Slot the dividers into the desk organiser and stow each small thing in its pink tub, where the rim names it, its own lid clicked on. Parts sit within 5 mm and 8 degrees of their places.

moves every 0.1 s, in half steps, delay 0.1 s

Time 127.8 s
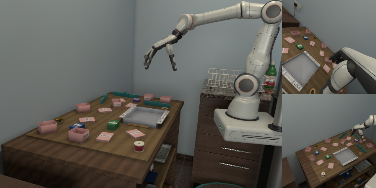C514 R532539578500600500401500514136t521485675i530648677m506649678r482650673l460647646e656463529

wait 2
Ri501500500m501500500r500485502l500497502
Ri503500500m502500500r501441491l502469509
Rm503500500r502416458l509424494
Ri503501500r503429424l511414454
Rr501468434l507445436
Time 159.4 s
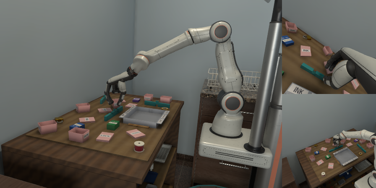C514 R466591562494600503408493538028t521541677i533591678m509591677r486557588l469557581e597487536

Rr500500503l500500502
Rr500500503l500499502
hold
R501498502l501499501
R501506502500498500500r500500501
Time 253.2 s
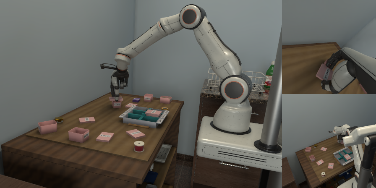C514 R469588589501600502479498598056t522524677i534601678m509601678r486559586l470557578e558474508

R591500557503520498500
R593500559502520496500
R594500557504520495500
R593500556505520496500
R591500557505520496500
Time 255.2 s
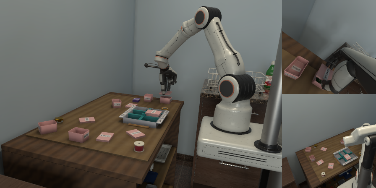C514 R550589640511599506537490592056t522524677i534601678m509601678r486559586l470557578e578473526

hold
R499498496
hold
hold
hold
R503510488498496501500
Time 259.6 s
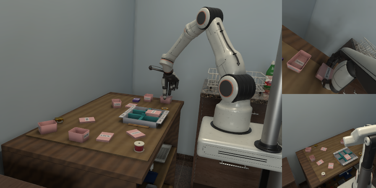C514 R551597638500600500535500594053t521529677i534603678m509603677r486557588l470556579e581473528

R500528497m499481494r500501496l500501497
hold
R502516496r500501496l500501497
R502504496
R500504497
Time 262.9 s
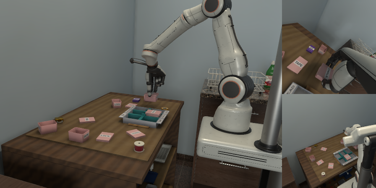C514 R521582594502600500533499594053t521528677i534603678m509603677r486561579l469559572e579462502

R502500499
hold
hold
hold
hold
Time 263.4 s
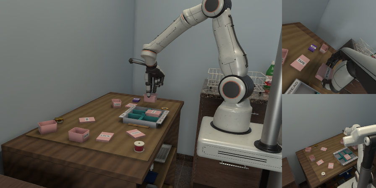C514 R520582592501600499532501595053t521528677i534603678m509603677r486561579l469559572e579462502

R501498502
hold
hold
hold
R498512494
R495528489
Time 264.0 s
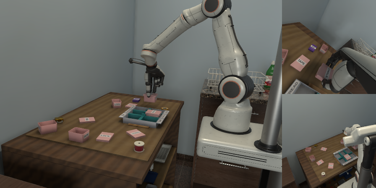C514 R520582593501600499532501595053t521528677i534603678m509603677r486561579l469559572e579462502

R494542492
R499548498
R503546500
R503536498
R501520494
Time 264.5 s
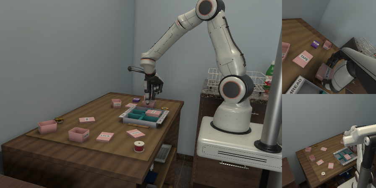C514 R519595591502600498532501595053t521528677i534603678m509603677r486561579l469559572e574465506

R500508493
R500500493
R498498491
R499498488t504533492
R498498487
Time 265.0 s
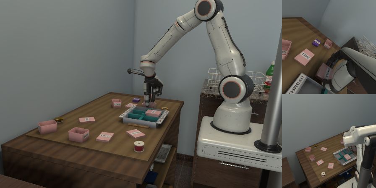C514 R518597590501600499532501595053t521528677i534603678m509603677r486561579l469559572e573465506

hold
hold
hold
R502500503t504526494i498486497m499487496
R504498509t503522496i498488498m499489497
R506498515t502519496i499490498m499491497
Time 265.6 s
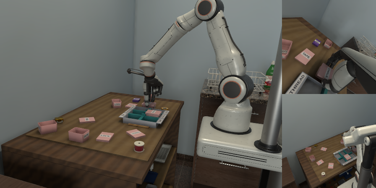C514 R518596589501600499532501595054t521528677i534603678m509603677r486561579l469559572e573465506

R509498518t501517497m500492498
R510498520t501516497i499491498m500493498
R507496517t501515498i499492499
R504488509t501514498i499493499m500494499
R501476502t501513498
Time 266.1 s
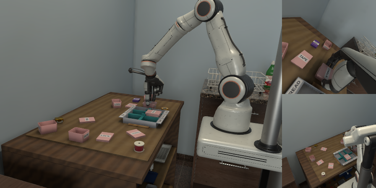C514 R520596594501600498532501595055t522527677i534603678m509603677r486561579l469559572e573466508

R502466499
R502464499t500513498
R502478499
hold
Rt501512498i499494499m499495498
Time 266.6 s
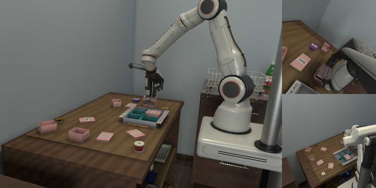C514 R520589594501600499532501595055t522527677i534603678m509603678r486561579l469559572e576464505

R500498500
hold
R500498500496502498500t500511499i500494499m500495499
R501498502493502498500
R500500503493500498500t500510499
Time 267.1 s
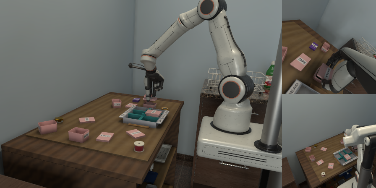C514 R520589594502600498532501595055t521527677i533603678m508603677r486561579l469559572e576464506

R500500503493500498500
R498500501492502499500i499495500m500496499
R500498503492500499500
R500498503493500498500
R500500500493502498500
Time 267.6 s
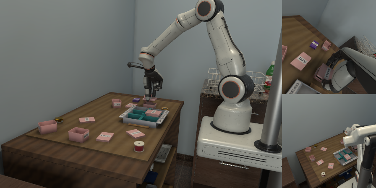C514 R519589595504599490533508594055t521527677i534603679m509603677r486561579l469559572e574466508

R500500500
hold
hold
R504496499502498503500
R504496499503498508500
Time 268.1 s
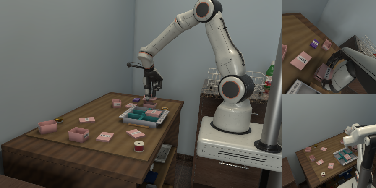C514 R519590595505599487534510593055t521527677i534603679m509603677r486561579l469559572e573467510

R504496499503500508500
hold
hold
R500514500
R500526500
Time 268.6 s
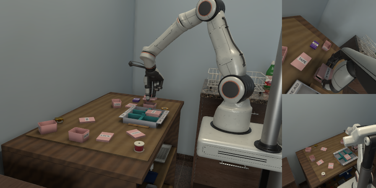C514 R520589595501599489533510594055t521527677i534603679m509603677r486561579l469559572e575465508

R502528499
R500518497
R504508492503500500500
R508502487
R507502490510500503500
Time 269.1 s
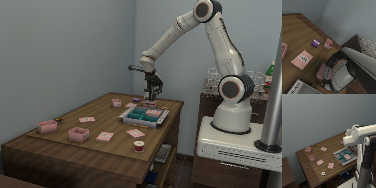C514 R520595595501599489533510594055t521527677i534603679m509603677r486561579l469559572e573467510

R504506492516502505500
R502506493516500505500
R500506497511500505500
hold
R502502499
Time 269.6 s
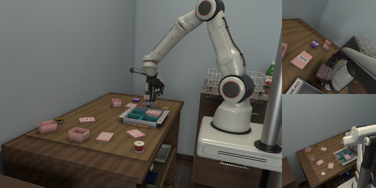C514 R520597594497600500533501594055t521527677i534603679m509603677r486561579l469559572e574465507

hold
R502500499
Rt500513498i500493498m500494498r500500501l501500501
Rt501526495i499487497m500488497r500499502l501499502
R502502499t503540489i498480495m499482494
R502510499502500499500t504543488i498479495m499480494r499500500l500499500
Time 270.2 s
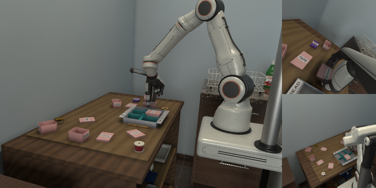C514 R520597594497600500533500594054t520527677i534602678m509603677r486560581l469559574e574465507

R503518500t504543488r499501499l500500499
R503522500r500501498l500501499
R503528500t505543488i497479495
Rr500501499
hold
R503514498
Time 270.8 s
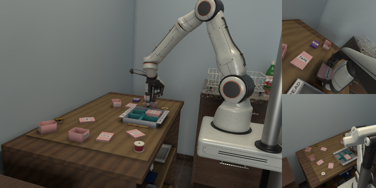C514 R520598594497600502534500594053t519528677i533602678m509602677r486561580l469559573e573466508

R503502498
R502502499
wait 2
R502502499t505540489i498480495m500482495l501500499
R502498499t504533492i499484496m500486496r500501499
R502482499t503528494i499486497m500488497
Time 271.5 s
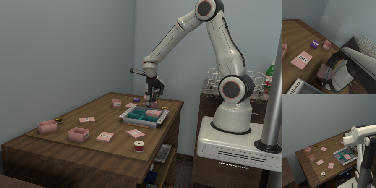C514 R520597594498600501533500594053t520528677i533602678m509602677r486561580l469559573e574466507

R500460497t502525495i499488498m499489497
R495434489t502522496i498489498m499490498
R489426475t502521496m499491498
R475444446500498500500t502519497i499490498
R462468418t502518497
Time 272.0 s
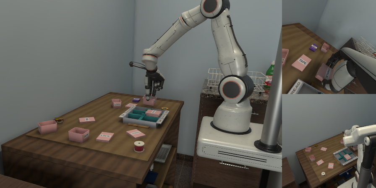C514 R519587592497600502534499594054t520528677i534603678m509603678r486562579l469559572e579462502

R457488405497498500500m500492498
R456498406t502518497i499491498
R457502408t502517497
R459502411
R465504422
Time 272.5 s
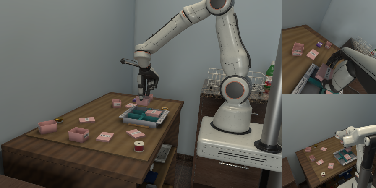C514 R507581567498600502533499595054t520527677i534603678m509603678r486562579l469559572e580460493

R475506442496498501500
R486504471
hold
hold
R503500500t501516498i499492499
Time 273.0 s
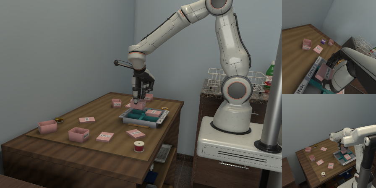C514 R501582555497600501532500595054t521527677i534603678m509603678r486562579l469559572e578460490

hold
hold
hold
R497512502499500496500
R492528503498500491500
